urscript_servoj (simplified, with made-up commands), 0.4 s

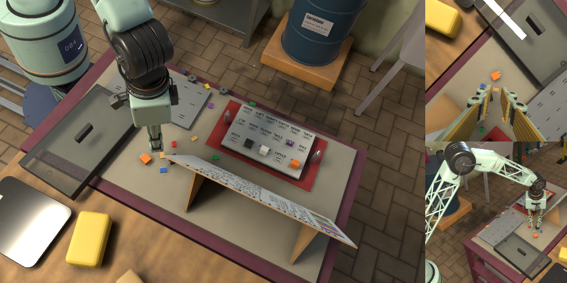R joints 26 33 97 0 50 -63, 738 -337 969, 1 0 -100, -60 80 -1, 25. Torso joints 26. Base. Camera 1022 -717 1800, -16 47 -87, 89 44 8
servoj([0.4458, 0.5767, 1.6903, 0.0048, 0.8661, -1.0986])
rq_move(219)
set_torso([0.026])
set_base([0.000, 0.000, 0.0000])

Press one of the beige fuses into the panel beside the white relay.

servoj([0.4462, 0.6236, 1.7207, 0.0038, 0.7954, -1.0957])
set_base([0.000, 0.000, -0.0003])
